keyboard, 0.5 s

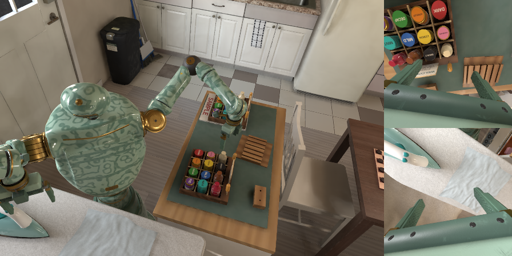R -462 812 442, 0 100 0, 92 0 39, 110. L 239 943 884, 1 100 0, 61 -1 79, 110. Base. Camera 1149, 5 70 71, 100 -6 0

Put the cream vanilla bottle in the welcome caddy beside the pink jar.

esc
